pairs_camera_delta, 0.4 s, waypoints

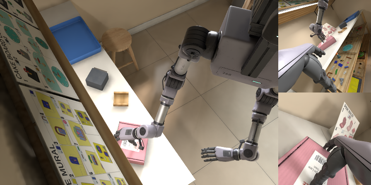R -87 292 1550, -12 48 87, -98 -22 -2, 96, tips 19 -21 120, 25 96 125, 5 97 125, -15 97 122, -37 92 108. L 418 356 1507, -38 39 84, 91 30 28, 96, tips 15 12 123, 26 -104 125, 5 -106 125, -16 -106 122, -40 -102 103. Base. Camera 1566, 2 -50 -87

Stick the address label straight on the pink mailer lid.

R: position x=-4 y=+0 z=+3 rotation rx=+0.2 ry=-0.1 rz=+0.1 grip=-4 thumb thumb_x=-3 thumb_y=+12 thumb_z=+3 index index_x=+0 index_y=+0 index_z=+0 middle middle_x=+0 middle_y=-1 middle_z=+0 ring ring_x=+0 ring_y=-1 ring_z=+0 little little_x=-1 little_y=+4 little_z=-2 | L: position x=+2 y=+0 z=+0 rotation rx=+0.0 ry=+0.1 rz=+0.0 thumb thumb_x=+0 thumb_y=+0 thumb_z=+0 index index_x=+0 index_y=-2 index_z=+0 middle middle_x=+0 middle_y=+1 middle_z=+0 ring ring_x=+0 ring_y=+0 ring_z=+0 little little_x=+0 little_y=+0 little_z=+1 | base forward=+0 left=+0 turn_left=+0.0
